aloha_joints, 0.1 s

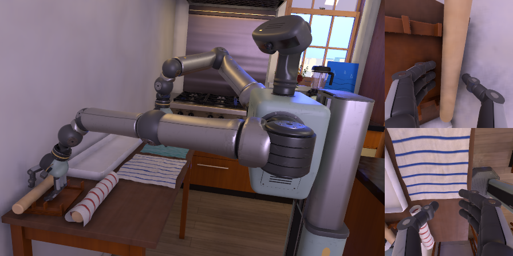R joints 134 45 -125 117 -75 26 -25, 471 -256 173, -1 1 -100, -100 -1 1, 40, tips 0 -30 145, 23 28 147, 0 28 146, -23 28 146. L joints 90 -16 -131 15 -56 18 -36, 816 35 40, 46 5 -88, 88 10 47, 53, tips 0 36 145, 23 -34 146, 0 -35 146, -23 -34 147. Torso joints 684. Base. Camera 210 829 545, 12 -96 -27, -99 -14 8
[1.562, -0.286, -2.282, 0.266, -0.969, 0.310, -0.636, 0.42, 0.000, 0.036, 0.145, 0.023, -0.034, 0.146, 0.000, -0.035, 0.146, -0.023, -0.034, 0.147, 2.342, 0.793, -2.186, 2.041, -1.307, 0.455, -0.433, 0.31, 0.000, -0.030, 0.145, 0.023, 0.028, 0.147, 0.000, 0.028, 0.146, -0.023, 0.028, 0.146, 0.684, 0.000, 0.000, 0.000]

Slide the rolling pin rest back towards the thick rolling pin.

[1.561, -0.285, -2.282, 0.267, -0.967, 0.307, -0.635, 0.34, 0.000, 0.029, 0.145, 0.023, -0.027, 0.146, 0.000, -0.028, 0.146, -0.023, -0.027, 0.147, 2.342, 0.793, -2.186, 2.040, -1.307, 0.455, -0.434, 0.31, 0.000, -0.029, 0.145, 0.023, 0.028, 0.147, 0.000, 0.028, 0.146, -0.023, 0.028, 0.146, 0.684, 0.000, 0.000, 0.000]
